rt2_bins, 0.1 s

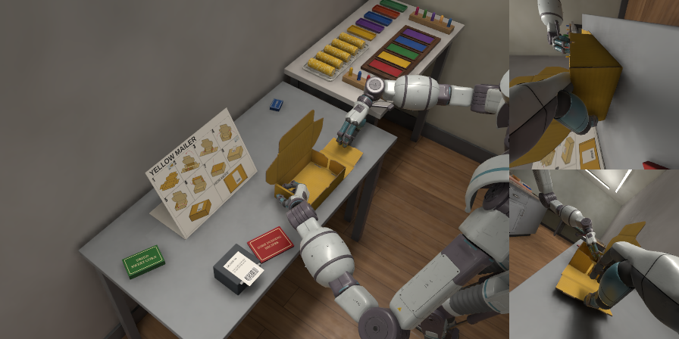R 640 -236 59, 8 51 -86, 15 84 51, 37, tips 21 24 155, 30 82 155, 6 82 154. L 745 132 36, 80 -15 -59, 15 99 -5, 4, tips 17 -49 150, 29 -72 153, 6 -74 154. Base. Camera 242 1213 1528, 33 -57 -75, -87 -50 0

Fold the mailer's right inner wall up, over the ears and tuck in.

0 129 135 135 128 128 128 207 128 130 128 128 128 128 128 128 128 128 128 128 128 128 128 255 128 128 128 128 128 128 128 128 128 128 128 128
